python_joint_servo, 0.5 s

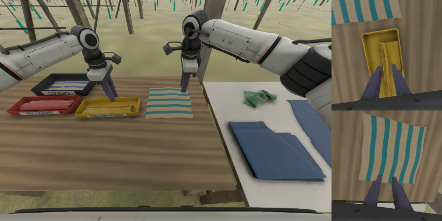R joints 94 16 -85 67 -95 91 -40, 597 -87 135, 16 0 -99, 99 0 16, 28. L joints 90 38 -85 74 88 -94 -52, 565 261 97, 2 0 -100, -100 -5 -2, 28. Torso joints 354. Base. Head 0 49. Camera 148 1 471, 66 0 -75, 0 -100 0
right.servo_j([1.647, 0.277, -1.492, 1.161, -1.665, 1.588, -0.692])
right.gripper.move(0.028)
left.servo_j([1.569, 0.667, -1.478, 1.284, 1.535, -1.646, -0.909])
left.gripper.move(0.028)
torso.move(0.354)
base.move(0.000, 0.000, 0.000)
head.move(0.000, 0.851)

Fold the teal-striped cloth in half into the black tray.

right.servo_j([1.590, 0.222, -1.510, 0.981, -1.665, 1.553, -0.816])
left.servo_j([1.575, 0.387, -1.493, 1.101, 1.492, -1.591, -0.839])
head.move(0.002, 0.851)
